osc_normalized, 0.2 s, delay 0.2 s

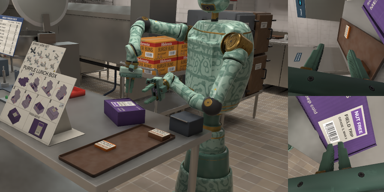R 500 -22 1038, 9 2 -100, 99 -10 9, 10. L 469 151 1053, 83 53 -20, -22 -2 -97, 51. Base. Camera 1016 1577 1498, -34 -90 -28, -94 34 4

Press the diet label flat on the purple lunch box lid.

[0.019, -0.289, 0.085, 0.006, 0.004, 0.001, 0.05, 0.000, 0.000, 0.000, 0.000, 0.000, 0.000, 0.08, 0.000, 0.000, 0.000]
